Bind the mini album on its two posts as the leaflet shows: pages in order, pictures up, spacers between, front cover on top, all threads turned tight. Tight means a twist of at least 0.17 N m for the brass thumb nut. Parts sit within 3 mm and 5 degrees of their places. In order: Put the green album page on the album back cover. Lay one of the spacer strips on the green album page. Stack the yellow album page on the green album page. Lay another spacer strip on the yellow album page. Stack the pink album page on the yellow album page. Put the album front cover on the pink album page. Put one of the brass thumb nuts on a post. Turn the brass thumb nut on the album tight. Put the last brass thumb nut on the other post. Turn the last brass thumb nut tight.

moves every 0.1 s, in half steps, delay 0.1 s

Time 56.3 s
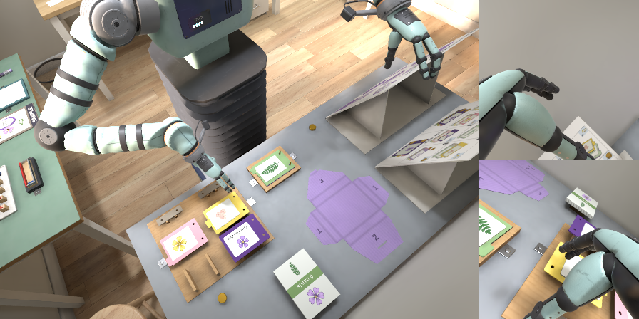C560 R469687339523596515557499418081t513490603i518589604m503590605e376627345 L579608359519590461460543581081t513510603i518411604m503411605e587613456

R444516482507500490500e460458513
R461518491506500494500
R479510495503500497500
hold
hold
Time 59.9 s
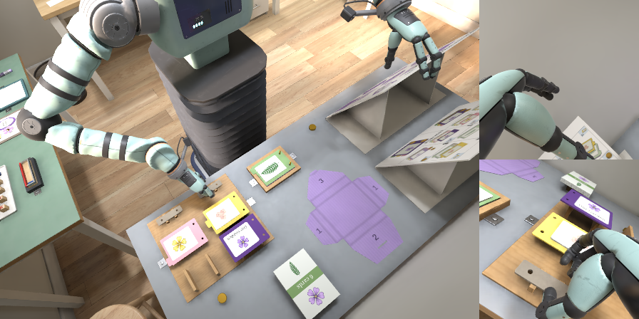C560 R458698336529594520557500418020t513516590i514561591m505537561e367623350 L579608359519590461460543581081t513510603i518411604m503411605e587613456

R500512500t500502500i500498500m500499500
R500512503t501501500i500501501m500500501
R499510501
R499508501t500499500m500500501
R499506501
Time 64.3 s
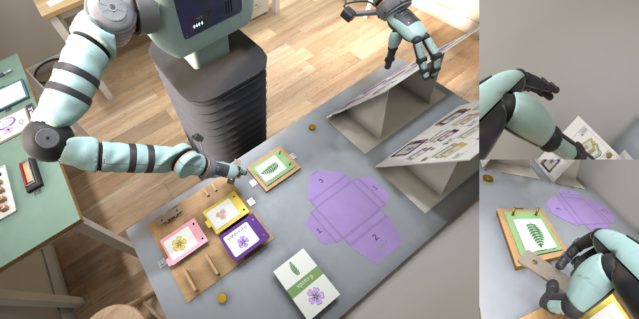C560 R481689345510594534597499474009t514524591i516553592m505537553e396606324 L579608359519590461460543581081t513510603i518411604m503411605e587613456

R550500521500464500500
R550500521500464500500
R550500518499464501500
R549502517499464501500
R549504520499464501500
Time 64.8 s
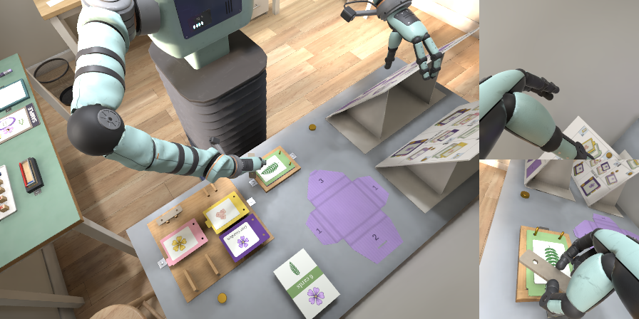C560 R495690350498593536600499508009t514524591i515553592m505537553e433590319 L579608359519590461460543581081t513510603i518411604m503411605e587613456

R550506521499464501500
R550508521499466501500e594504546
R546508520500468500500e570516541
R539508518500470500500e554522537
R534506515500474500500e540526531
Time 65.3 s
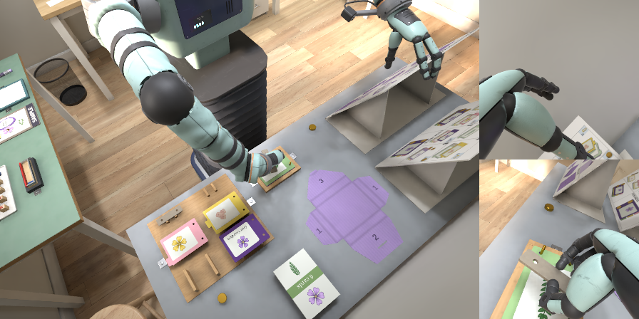C560 R509693355486594533592500540009t515524591i515553593m505537553e462588331 L579608359519590461460543581081t513510603i518411604m503411605e588613456

R527506513499480499500e528526523
R521504510499486499500e518522516
R514502509500490500500e511518512
R504500504500494500500t501504498i501493496m500501499
R500498500t500503498
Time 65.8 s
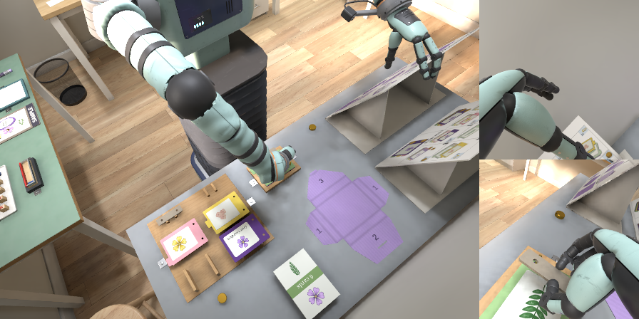C560 R516695358480593529583500556009t515524591i515553593m505537553e469593337 L579608359519590461460543581081t513510603i518411604m503411605e587613456

R497498500499500499500t500501499i500495497
Rm500499501
Rm500499502
hold
hold
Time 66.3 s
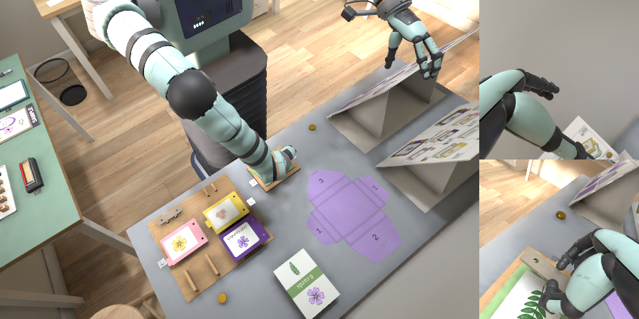C560 R517695358480594529582500557009t515523591i515553592m505537554e469593337 L579608359519590461460543581081t513510603i518411604m503411605e587613456

hold
R496498498
hold
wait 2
R503498506500498494500
R507498510502494490500e490512496
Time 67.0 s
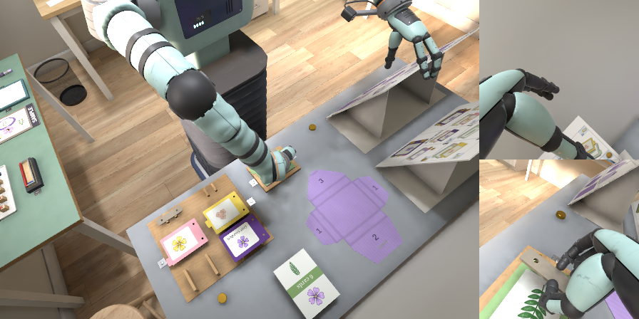C560 R516695358480594529582500557009t515523591i515553592m505537554e469593337 L579608359519590461460543581081t513510603i518411604m503411605e587613456

R512500513500492486500e483522491
R514500514499492484500e482526490
R512500513500494486500e485524493
R510500510502496487500e489522497
R506500506500498492500e494516500
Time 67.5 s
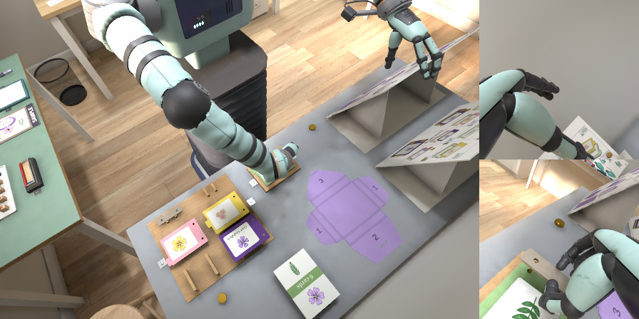C560 R520696361489595528578490562009t515523591i515553592m505537554e466598334 L579608359519590461460543581081t513510603i518411604m503411605e588613456

R500502503e499510501
R497504503e499508501
R497504500
R497506500
R497506503
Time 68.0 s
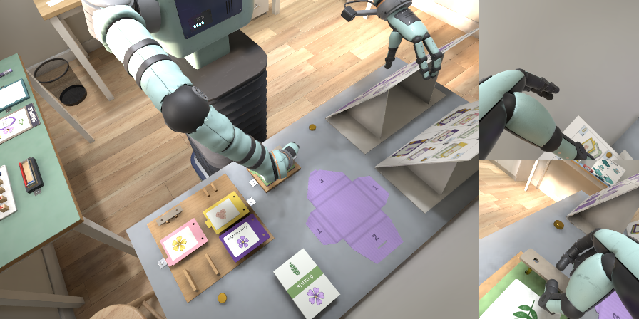C560 R521697361493596528577488563009t515523591i515553592m505537554e465601334 L579608359519590461460543581081t513510603i518411604m503411605e587613456

R499506501
R497506500
R497506500
R497506500
R497506500
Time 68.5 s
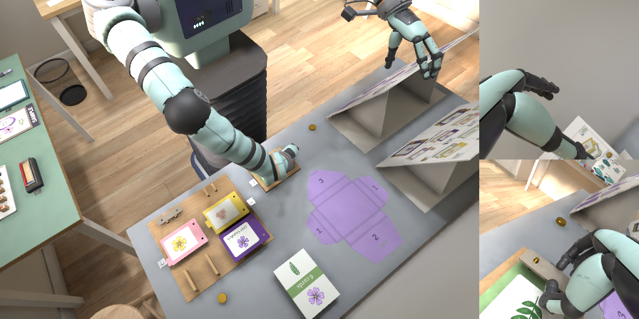C560 R521700362493596528577488563009t515523591i515553592m505537554e465603335 L579608359519590461460543581081t513510603i518411604m503411605e587613456

R499506501
R499506501
R497506500
hold
Rt498502499i501494497m500500501
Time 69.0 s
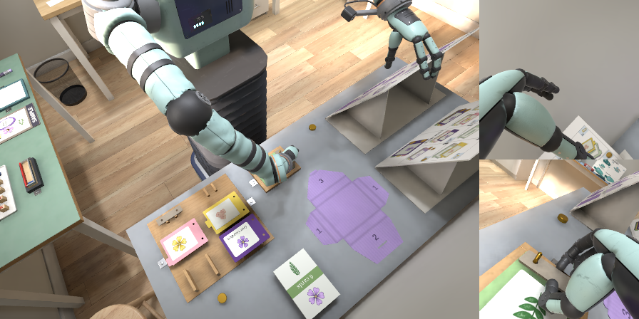C560 R522702361493596528577488563009t516524590i515553592m505537554e465605336 L579608359519590461460543581081t513510603i518411604m503411605e587613456

Rm501500500
Rt498503499i502492496m500500499
Ri501494497
Rt499501500i500498499m499500500
Rt500499500i499500500m500500501
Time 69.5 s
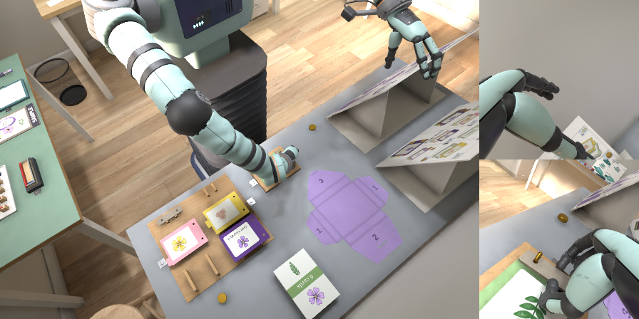C560 R521702361493596528577488563009t515524590i515553592m505537554e465605336 L579608359519590461460543581081t513510603i518411604m503411605e587613456

Rt500498500i500501500
Rt500497501i500502500
R497500503t500496501i500503500
Rt499492502i499507499m500500501
Rt498490501i499507499m500499504
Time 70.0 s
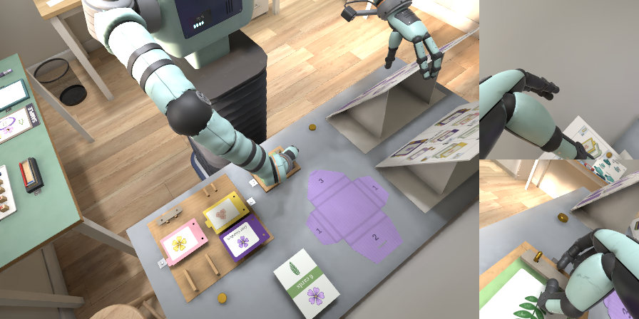C560 R522702361493596528577488563011t516523589i514555592m505537555e465606336 L579608359519590461460543581081t513510603i518411604m503411605e587613456

Rt497489501m500500505
Rt497490501m500500505
R494498500t498491501m500500504
R494486500t498492501
R494470497
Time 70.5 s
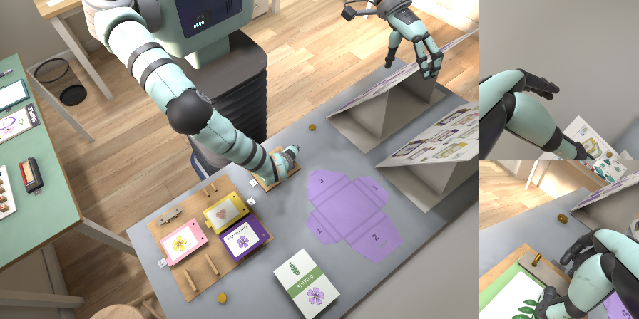C560 R522702362492596528577488563023t514514590i514562591m505537561e465605336 L579608359519590461460543581081t513510603i518411604m503411605e587613456

R492458494500506500500t501502500m500500501
R485458493499516501500t502506500
R476460484496524501500t502507500
R469462477494532503500t499500500i499505500
R464466474494536503500t498493503i499511504
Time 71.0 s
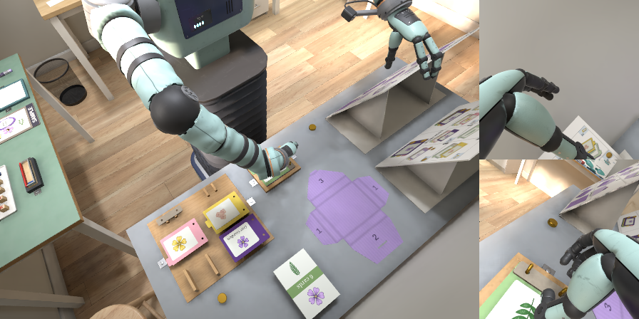C560 R519693359495596526583490554023t514514591i514562591m505537562e460595330 L579608359519590461460543581081t513510603i518411604m503411605e588613456

R460470469494536503500t498487509i499516511
R460480469494536503500t500485512i500517513
R461488471494536503500t502483510i501515508
R458492471494536503500t503487504
R458494468494536503500t500493501i500504499
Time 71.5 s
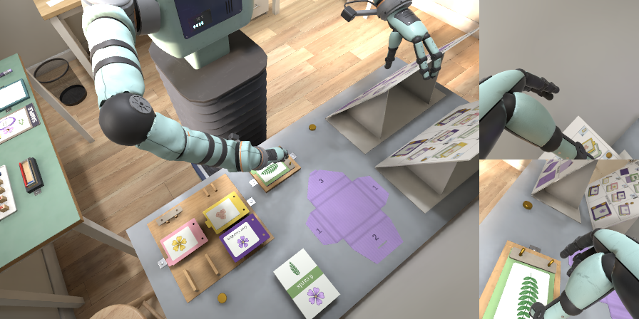C560 R509687351501598521597494523050t513498603i512585605m505537562e441590321 L579608359519590461460543581081t513510603i518411604m503411605e587613456

R457496466494536503500t499496499
R457498466494538503500
R457498466494538503500
R457498466494536503500t499499500
R456498468494536503500
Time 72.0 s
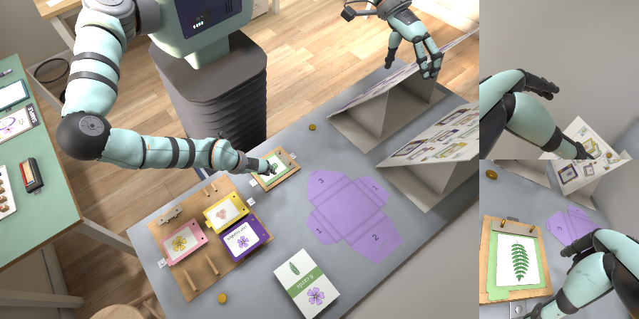C560 R498686341504599515599498487059t513490603i513586605m505537562e420596318 L579608359519590461460543581081t513510603i518411604m503411605e587613456

R457498466493536501500
R457498466491536503500
R457500466493538504500e462510509
R458498468494538503500
R460498469494536503500
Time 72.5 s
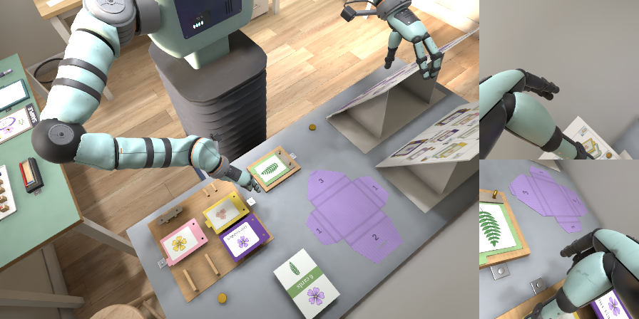C560 R486686331505600507589499454060t513489603i513586605m505537562e404601321 L579608359519590461460543581081t513510603i518411604m503411605e587613456

R463500469493536504500
R463502469493536504500
R463504469491534503500
R464506471493532501500
R469508477496526501500e493508504
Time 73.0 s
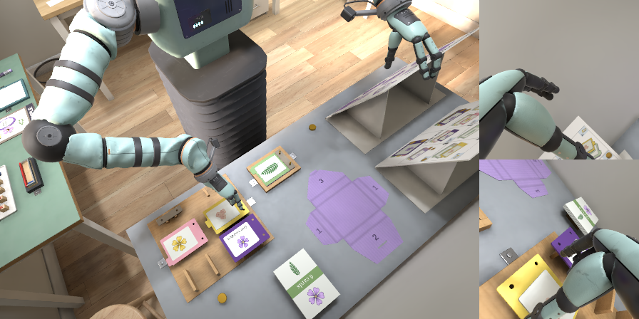C560 R476687321504600500568497427059t513489603i513586605m505537562e397604323 L579608359519590461460543581081t513510603i518411604m503411605e587613456

R478506485497518503500
R490502493
R497498500497502500500
hold
R499498501500500500500
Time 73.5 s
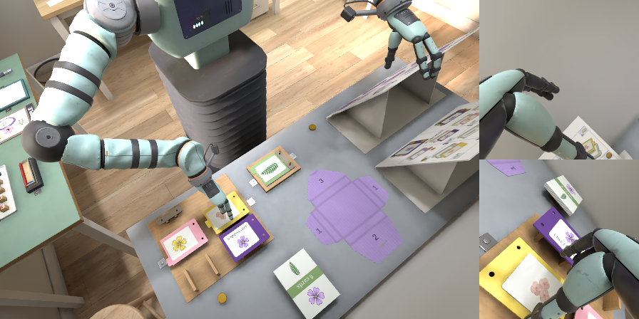C560 R471689317503600497557496418059t513489603i513586605m505537562e395605324 L579608359519590461460543581081t513510603i518411604m503411605e587613456

R499498501
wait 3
R501496501
hold
R500498503
R500498503
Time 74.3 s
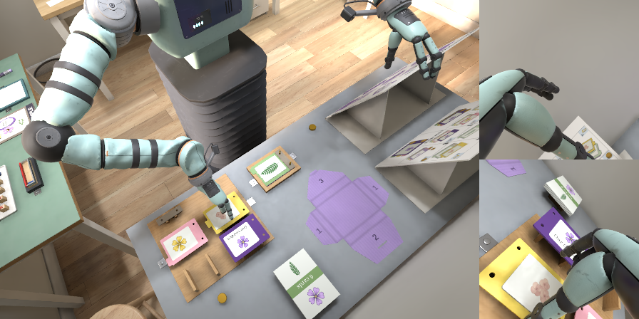C560 R471689317502600497557496418059t513489603i513586605m505537562e395605324 L579608359519590461460543581081t513510603i518411604m503411605e587613456

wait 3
Rt500499500i501505498m500500501
Rt500494498i502511496m499504512
Rt499487493i503517492m498526531
Rt500483489i504520487m498551532
Rt499485488i503515489m499563518
Ri502511491m500554500
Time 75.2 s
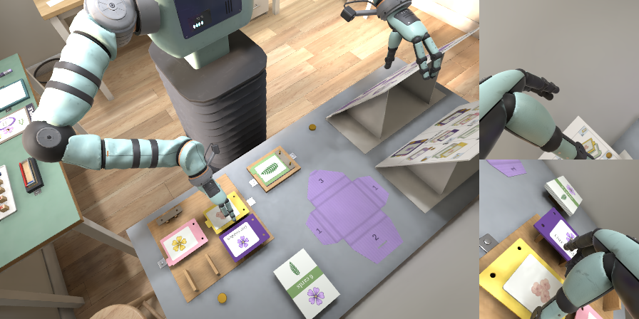C560 R471689317502600497557496418081t512478598i515600599m504556591e395605324 L579608359519590461460543581081t513510603i518411604m503411605e587613456

Ri501505495m500531493
Rt501498498
Ri501498501m500502500
Rt501505505i500491507m500493506
Rt500510508i500488509m500488509
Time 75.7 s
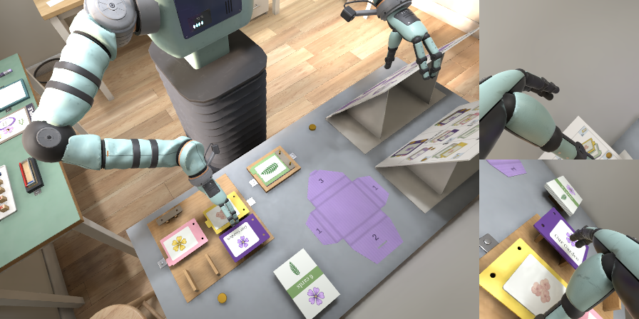C560 R471689317502600497557496418081t512469589i517609590m503610591e395605324 L579608359519590461460543581081t513510603i518411604m503411605e587613456

Rt500511509i500488509m500488509
Rt500509506i500493505m500490507
Ri500494503m500495503
Rt500505502i500496502m500496502
Rt500503502
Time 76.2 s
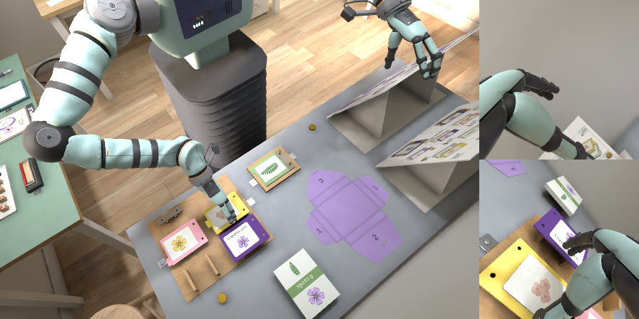C560 R471689317502600497557496418081t513481599i518596601m503595603e395605324 L579608359519590461460543581081t513510603i518411604m503411605e587613456

Rt500496497i500497502m500498501
Rt500495497i500499500
Rt500501500
Rt500502501i500499500
Rt500502501
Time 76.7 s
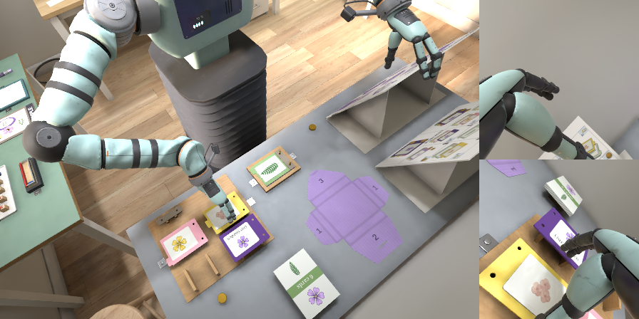C560 R471689317502600497557496418081t513480598i517592602m503593604e395605324 L579608359519590461460543581081t513510603i518411604m503411605e587613456

hold
Rt500503502i500501500m500501500
Rt500502501i500501500m500499500
Ri501500500
R499504501t500502501i500499500m500500499
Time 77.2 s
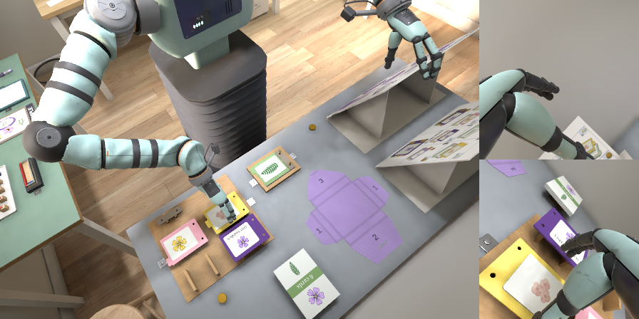C560 R471689317502600497557496418081t512484601i517592602m503593604e395605324 L579608359519590461460543581081t513510603i518411604m503411605e587613456

R496516501i500501500m500501500
R494522503
R494524503i500501500
R497522503
R499518501
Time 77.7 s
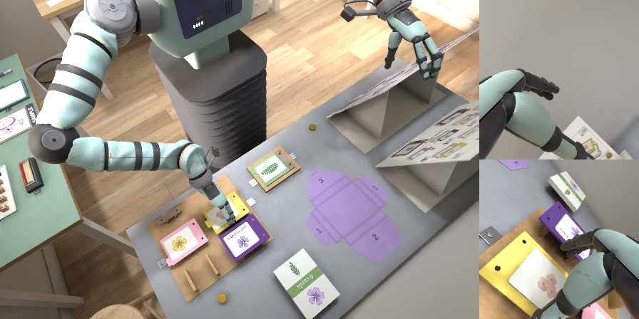C560 R471694317502600497557496418081t512486601i518594602m503593604e396608325 L579608359519590461460543581081t513510603i518411604m503411605e587613456

R502514496
R504512493
R504512496
R501512499
R500512500e510506499
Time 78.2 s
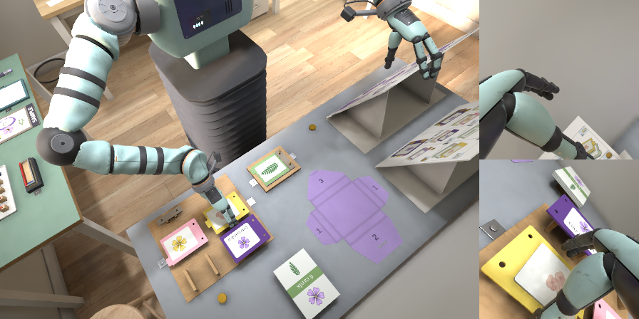C560 R471699316502600497557496418081t512486602i518593602m503593604e397612325 L579608359519590461460543581081t513510603i518411604m503411605e587613456

R499510501
R499506501
R499502501
hold
Ri500499500m500499500
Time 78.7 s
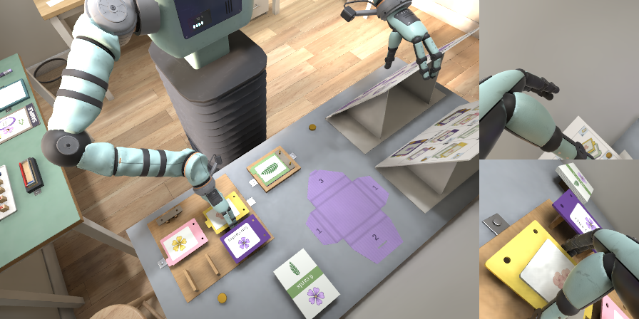C560 R471702316502600497557496418081t512486602i518593602m503593604e398613326 L579608359519590461460543581081t513510603i518411604m503411605e587613456

Rt500505503i500494503m500494502
hold
Rt500505502
Rt501500500i500501499m500495500
Rm500495500
hold
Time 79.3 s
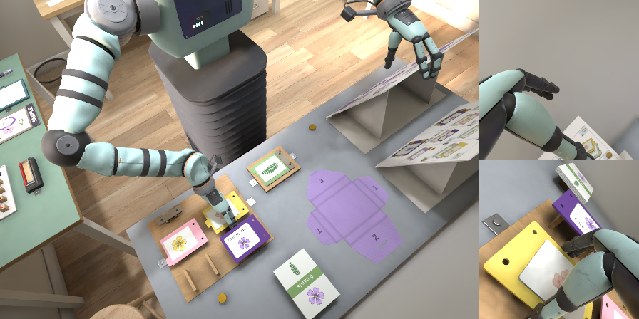C560 R471701316502600497557496418081t513489603i518589604m503587605e398613326 L579608359519590461460543581081t513510603i518411604m503411605e587613456

Rt500503501m500500501
Rt499504501m500501500
Ri500499501
Rt499504501m500497500
Ri500496502m500495500
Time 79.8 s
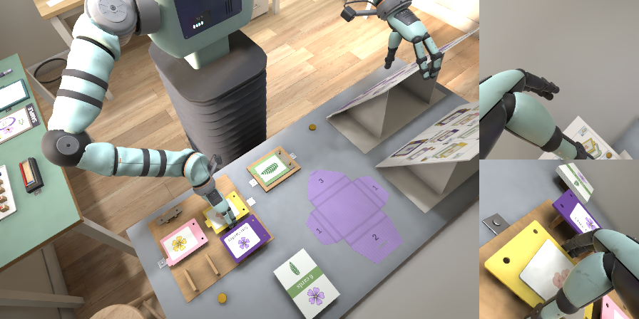C560 R471702316502600497557496418081t513490603i518590603m503587605e398613326 L579608359519590461460543581081t513510603i518411604m503411605e587613456

Rt500503501
hold
Rt500504502i500498501m500497500
hold
hold
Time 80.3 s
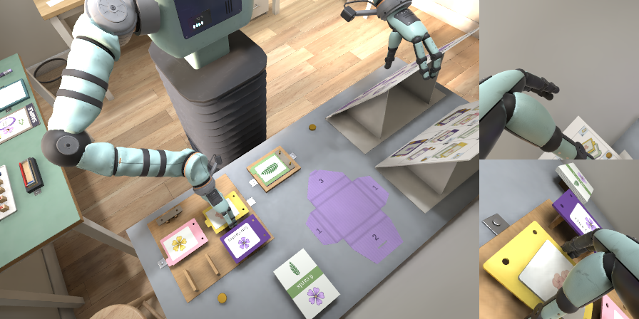C560 R471702316502600497557496418081t512489603i518589604m503585605e398613326 L579608359519590461460543581081t513510603i518411604m503411605e587613456

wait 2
R500494503
R498490504
R497488506
R496484504
R496482504
